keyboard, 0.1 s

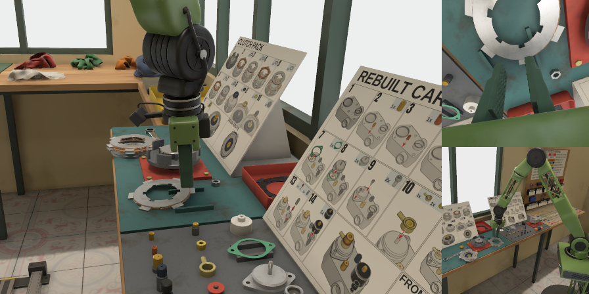R -52 311 684, 5 100 8, -12 -8 99, 27. Base. Camera 1154, 1 33 94, 100 -4 0

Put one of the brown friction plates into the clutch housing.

> d4 f2 w4
